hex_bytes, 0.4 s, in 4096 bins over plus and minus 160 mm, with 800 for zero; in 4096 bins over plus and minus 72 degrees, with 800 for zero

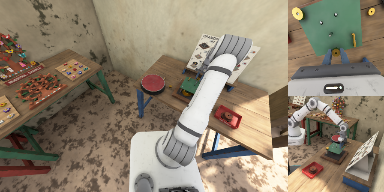R 470 593 611, 0 100 -1, -72 0 70, 26. Base. Camera 740, 0 81 58, 100 0 0

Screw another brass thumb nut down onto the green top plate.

8007FD8E4800800800FFF800800800
